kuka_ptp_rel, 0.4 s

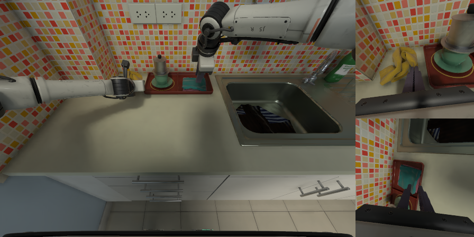R joints 110 16 -111 70 -90 65 -34, 670 -93 119, 48 0 -88, -88 0 -48, 25. L joints 90 32 -113 79 -150 45 90, 746 223 21, 83 7 -55, 8 -100 0, 2. Torso joints 360. Base. Head 0 49. Camera 148 0 426, 66 0 -75, 0 -100 0

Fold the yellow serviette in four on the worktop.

R: PTP_REL {A1 0.39, A2 0.55, A3 0.47, A4 0.13, A5 1.36, A6 1.39, A7 -1.10}
R: GRIP(34.5)
L: PTP_REL {A1 6.92, A2 1.93, A3 -1.70, A4 1.03, A5 17.24, A6 -1.10, A7 -15.47}
L: GRIP(2.9)
